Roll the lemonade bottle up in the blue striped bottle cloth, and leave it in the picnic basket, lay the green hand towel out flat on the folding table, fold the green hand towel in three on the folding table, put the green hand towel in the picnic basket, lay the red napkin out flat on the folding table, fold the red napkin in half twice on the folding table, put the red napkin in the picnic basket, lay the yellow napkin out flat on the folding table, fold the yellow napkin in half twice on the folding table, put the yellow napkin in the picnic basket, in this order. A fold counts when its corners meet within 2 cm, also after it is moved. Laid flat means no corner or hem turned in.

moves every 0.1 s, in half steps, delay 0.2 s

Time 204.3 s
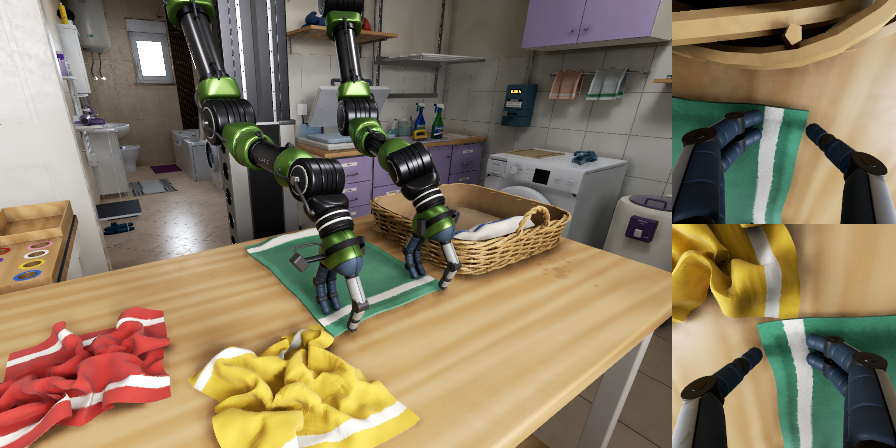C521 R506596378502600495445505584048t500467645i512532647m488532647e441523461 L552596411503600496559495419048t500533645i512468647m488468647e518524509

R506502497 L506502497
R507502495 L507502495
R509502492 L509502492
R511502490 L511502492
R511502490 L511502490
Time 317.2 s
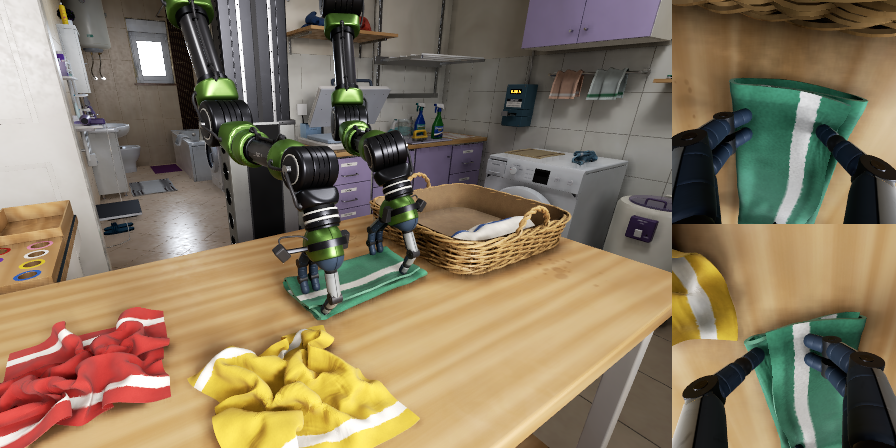C521 R495594389490598518451479585042t500470645i512529646m488529646e439524461 L533594427490599514558517420070t500544645i512457647m488457647e512529518

Lt500501501
hold
hold
hold
L500502502
Lt500501500
hold
Lt500501499
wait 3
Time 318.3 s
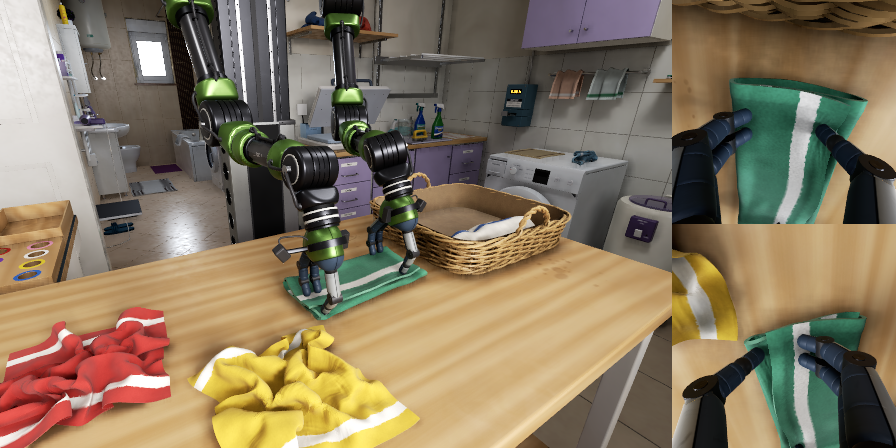C521 R495594389490598518451479585036t500470645i512523646m488523646e439524461 L533594427490599513558517420070t500544645i512457647m488457647e512529518

R498500502499502496500
R498500502501504494500
R498500502500506490500
R498500502500506488500
R499500504500506488500 L500500502
R499500504500506488500 Lt500500501
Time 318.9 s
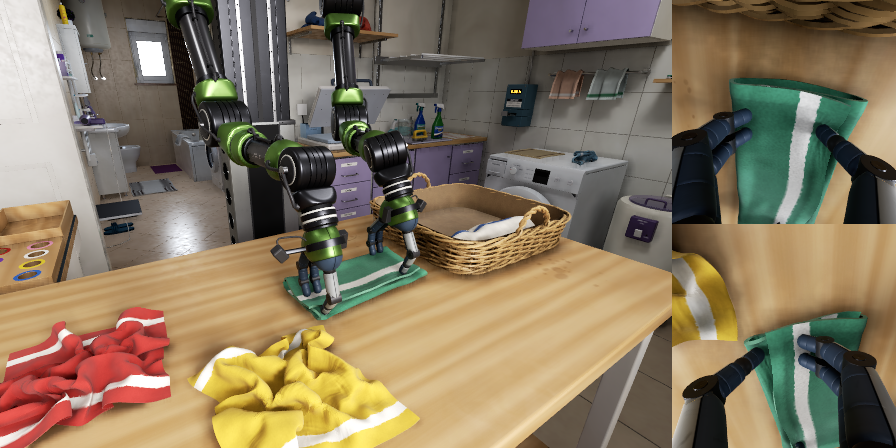C521 R495594389493598518452480585036t500470645i512523646m488523646e438524461 L533594427490599513558517420070t500544645i512457647m488457647e512529518

R501500504
hold
hold
Lt500501500
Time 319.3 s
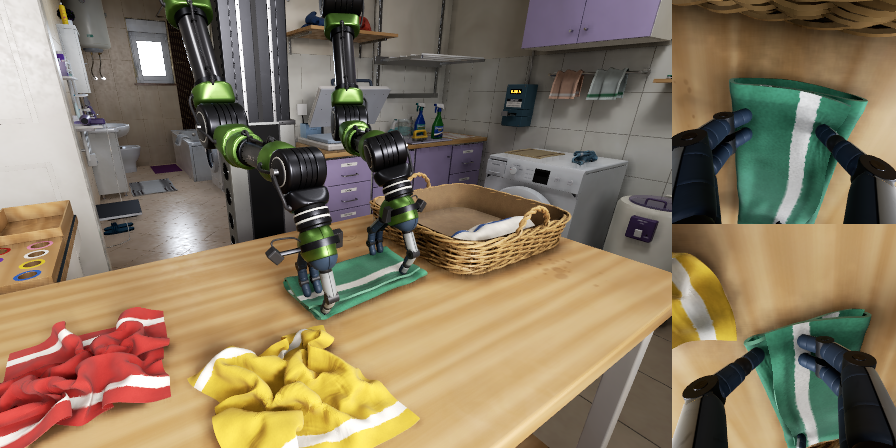C521 R495595389499598519453483587036t500470645i512523646m488523646e436526463 L533594427490599513558517420070t500544646i512457647m488457647e512529518

hold
hold
Ri500492500
hold
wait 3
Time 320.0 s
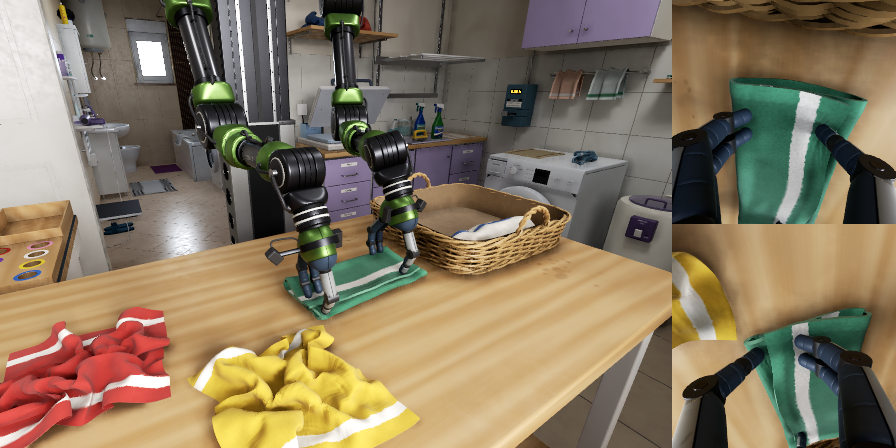C521 R496595389500598519454484587034t500470645i512518647m488523646e436526463 L534594427490599513558517420070t500544646i512457647m488457647e513529518

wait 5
Lt500501499
hold
hold
Lt500501500
hold
hold
Lt500501501
hold
hold
hold
R498492502
R498486502498500500500
R498480502494500501500
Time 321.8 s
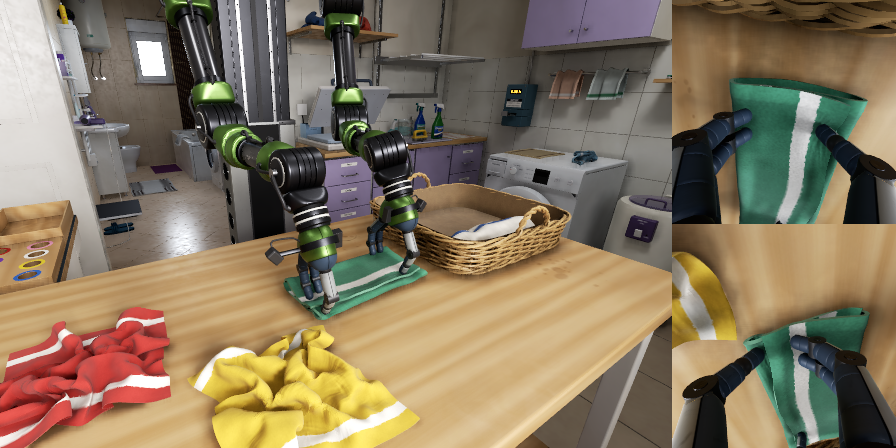C521 R496595389500598519454484587032t500470645i512516646m488523646e436526463 L534594427490599514558517420070t500544646i512457647m488457647e513529518

R497480505488500500500
R493482509482498501500
R490484512478498500500
R490486512480498499500
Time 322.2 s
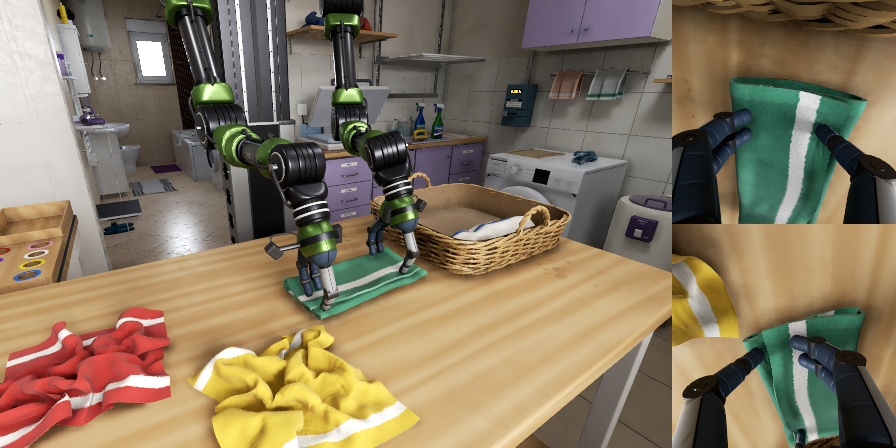C521 R495592389500599516454486587032t500470645i512515646m488523646e435527464 L534594427490599514558517420069t500544646i512457647m488457647e513529518

hold
hold
hold
hold
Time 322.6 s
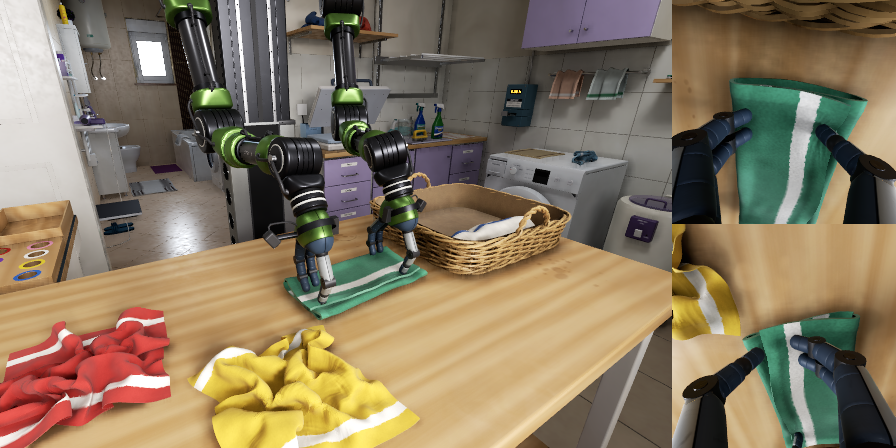C521 R494590390500600505453495588032t500470645i512515646m488523646e432530470 L533594427490599513558517420070t500544646i512457647m488457647e513529518

L500498502500500500500
hold
hold
hold
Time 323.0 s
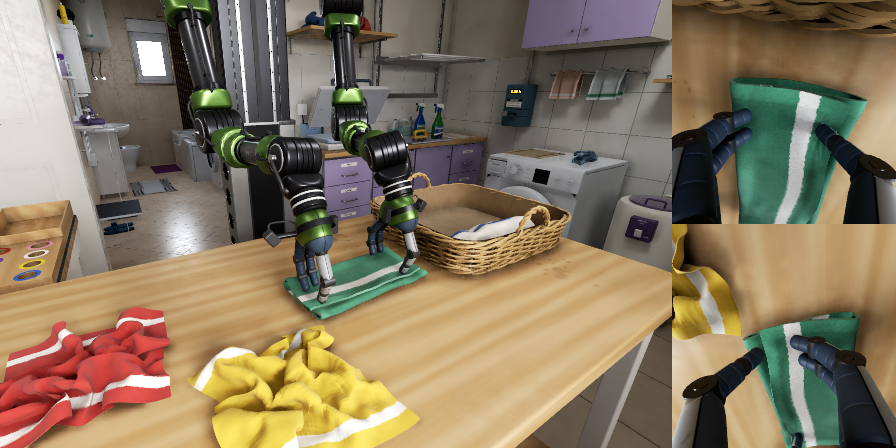C521 R494590390500600505453496588032t500470645i512515646m488523646e431530471 L534594427490599513558517420070t500544646i512457647m488457647e513529518

hold
R504506497506500501500
R509512494514500500500
R511514492520502501500
R509510494520502501500
R506504497510500500500
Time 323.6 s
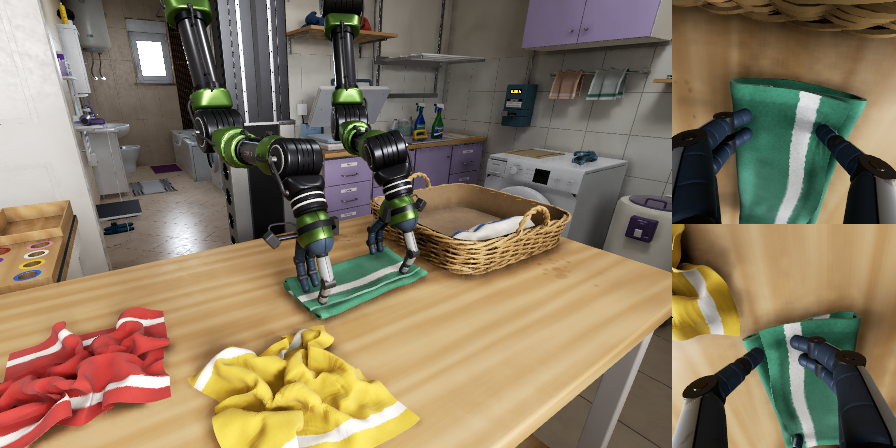C521 R494591390500600507453493588032t500470645i512515646m488523646e432529469 L534593427490599513558517420070t500544646i512457647m488457647e512529518

R500498502498498500500
R495494507488498500500
R490490512482498499500 L498500502
R486484514478498500500
